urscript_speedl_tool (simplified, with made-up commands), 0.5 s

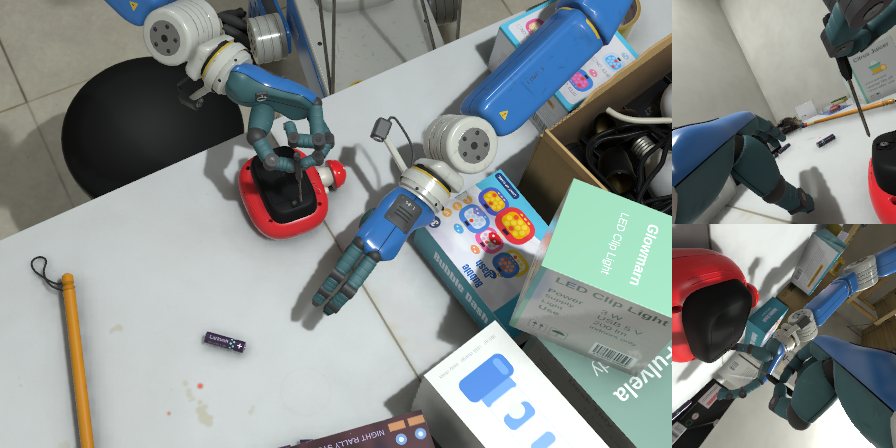R 25 1146 629, 23 15 -96, 97 1 23, 0, tips 19 36 107, 19 54 108, 7 44 65. L 70 1239 532, -53 76 -38, 28 58 77, 85, tips 15 3 124, 21 -97 125, 4 -97 125. Base. Camera 1289, 5 90 44, 100 -6 0

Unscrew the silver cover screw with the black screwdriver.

right: speedl(in_tool([0.000, -0.005, -0.002, 0.81, 0.01, 0.11]), a=5)
right: rq_move(255)
right: set_thumb([-0.002, -0.002, 0.001])
right: set_index([0.000, 0.000, 0.000])
right: set_middle([0.000, 0.000, 0.002])
left: speedl(in_tool([0.000, 0.000, 0.000, 0.00, 0.00, 0.00]), a=5)
left: rq_move(30)
left: set_thumb([0.000, 0.000, 0.000])
left: set_index([0.000, 0.000, 0.000])
left: set_middle([0.000, 0.000, 0.000])
set_base([0.000, 0.000, 0.000])
